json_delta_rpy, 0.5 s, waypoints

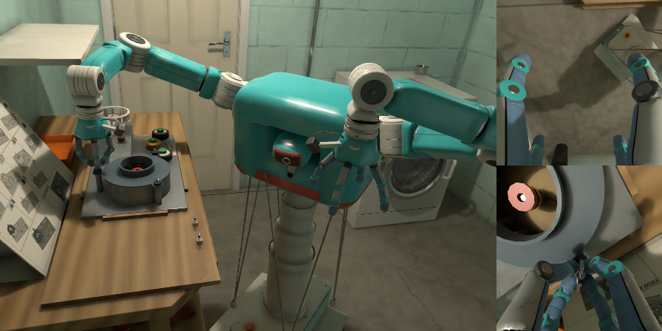R 510 -360 115, 1 0 -100, 82 -57 0, 9, tips 0 -11 123, 12 0 123, 0 12 123, -12 0 122. L 394 261 209, 0 0 -100, 0 -100 0, 126, tips 0 73 123, 73 0 123, 0 -73 123, -73 0 123. Base. Camera 1054 435 603, -75 -46 -47, -55 83 6

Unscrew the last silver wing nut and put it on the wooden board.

{"right": {"position": {"x": 8.3, "y": 88.4, "z": 22.4}, "rotation": {"roll": 0.1, "pitch": 0.1, "yaw": -11.0}, "grip": 0.00, "thumb": {"thumb_x": 0.0, "thumb_y": 6.7, "thumb_z": -3.8}, "index": {"index_x": -7.0, "index_y": 0.0, "index_z": -3.0}, "middle": {"middle_x": 0.0, "middle_y": -7.0, "middle_z": -3.0}, "ring": {"ring_x": 5.0, "ring_y": 0.0, "ring_z": -2.0}}, "left": {"position": {"x": -0.2, "y": 0.3, "z": 0.0}, "rotation": {"roll": 0.0, "pitch": -0.1, "yaw": 0.0}}}
